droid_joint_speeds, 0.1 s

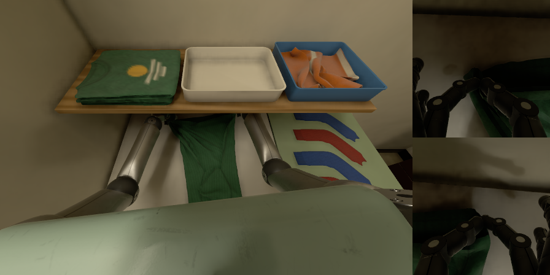R joints 25 7 -7 71 -7 -64 100, 724 -251 810, 51 -5 -86, 4 -100 8, 0, tips 0 -6 143, 23 77 145, 0 5 148, -23 78 145. L joints 24 6 -20 76 -7 -68 109, 699 149 815, 50 1 -87, -11 -99 -8, 0, tips 0 7 146, 23 -78 145, 0 -9 148, -23 -77 145. Torso joints 800. Base. Head -6 59. Camera 123 -8 1511, 51 -6 -86, -11 -99 0

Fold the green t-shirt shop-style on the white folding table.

[-0.02, 0.02, 0.08, 0.04, -0.06, -0.02, -0.02, 1.00, 0.000, 0.000, 0.000, 0.000, 0.000, 0.000, 0.000, 0.000, 0.000, 0.000, 0.000, 0.000, -0.07, 0.02, 0.03, 0.10, -0.01, -0.03, -0.01, 1.00, 0.000, 0.000, 0.000, 0.000, 0.000, 0.000, 0.000, 0.000, 0.000, 0.000, 0.000, 0.000, 0.000, 0.000, 0.000, 0.00, 0.00, 0.00]
